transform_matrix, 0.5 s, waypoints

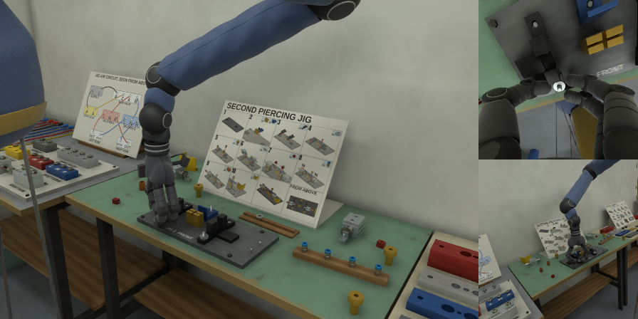R 515 -167 27, 1 0 -100, -69 -72 -1, 21, tips 0 -23 159, 15 21 161, -15 21 160. Base. Camera -317 -604 521, 91 25 -34, 27 -96 2
matrix: 0.720 -0.694 0.006 0.515 -0.694 -0.720 0.002 -0.167 0.003 -0.005 -1.000 0.027; gripper: 0.021; thumb: 0.000 -0.023 0.159; index: 0.015 0.021 0.161; middle: -0.015 0.021 0.160
base: 0.000 0.000 0.000

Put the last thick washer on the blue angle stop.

matrix: 0.702 -0.713 0.005 0.518 -0.713 -0.702 0.002 -0.174 0.002 -0.005 -1.000 0.055; thumb: 0.000 -0.023 0.158; index: 0.015 0.021 0.160
